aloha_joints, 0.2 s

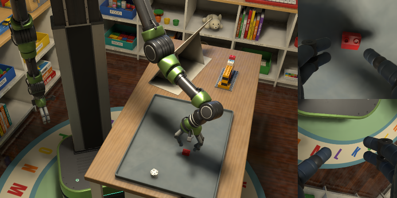R joints -11 -29 30 0 -18 0, -77 -252 577, 38 8 -92, 90 19 39, 45, tips 0 -32 145, 12 30 147, -12 30 147. L joints 24 28 48 23 -109 36, 528 377 840, 0 0 -100, -51 -86 0, 46, tips 0 32 145, 12 -31 146, -12 -31 146. Torso joints 753. Base. Camera 1472 -67 1989, -73 20 -65, 26 97 1
[0.421, 0.484, 0.838, 0.404, -1.897, 0.632, 0.36, 0.000, 0.032, 0.145, 0.012, -0.031, 0.146, -0.012, -0.031, 0.146, -0.198, -0.505, 0.518, -0.006, -0.315, 0.000, 0.36, 0.000, -0.032, 0.145, 0.012, 0.030, 0.147, -0.012, 0.030, 0.147, 0.753, 0.000, 0.000, 0.000]

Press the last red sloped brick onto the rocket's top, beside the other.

[0.417, 0.488, 0.787, 0.393, -1.857, 0.593, 0.36, 0.000, 0.032, 0.145, 0.012, -0.031, 0.146, -0.012, -0.031, 0.146, -0.198, -0.505, 0.518, -0.006, -0.315, 0.000, 0.36, 0.000, -0.032, 0.145, 0.012, 0.031, 0.147, -0.012, 0.031, 0.147, 0.753, 0.000, 0.000, 0.000]
